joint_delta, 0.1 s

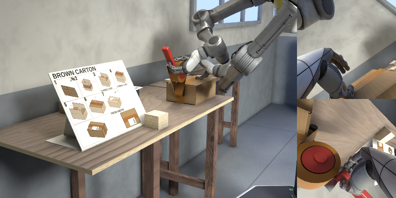R joints 61 32 -103 112 -2 -98 -14, 600 -105 220, 83 -56 -1, 33 50 -80, 17, tips 16 33 134, 25 68 136, 6 64 134, -12 60 130. L joints 41 -3 -96 64 -71 -51 124, 458 -326 139, 58 -57 -58, -42 41 -81, 42, tips 14 -24 131, 25 -82 135, 7 -82 135, -12 -83 131. Torso joints 844. Base. Camera 736 1703 485, -1 -97 -24, -100 1 0

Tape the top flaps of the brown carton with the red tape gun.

R488511494505469498521485t494526490i498482493m500490495r500498499 L499498494485485495520517t498516500i500500500m500500500 B500500500
